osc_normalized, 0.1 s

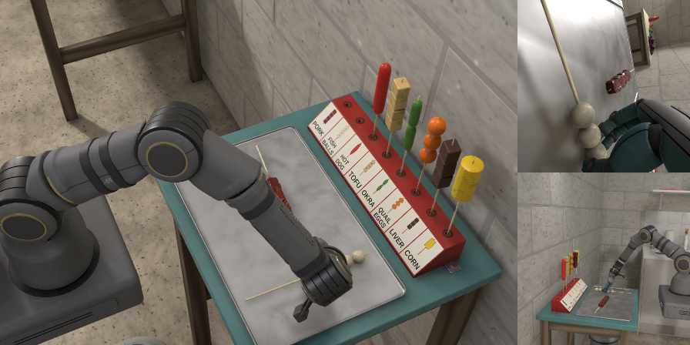R 505 -163 21, 50 0 -86, 0 100 0, 19, tips 13 23 104, 20 54 105, 5 56 105. Base. Camera 96 -730 1099, 27 58 -77, 91 -42 0

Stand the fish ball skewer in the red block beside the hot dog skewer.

[0.019, 0.012, 0.060, 0.000, 0.000, 0.000, 0.89, 0.000, 0.000, 0.000, 0.000, 0.000, 0.000, 0.000, 0.000, 0.000, 0.000, 0.000, 0.000]
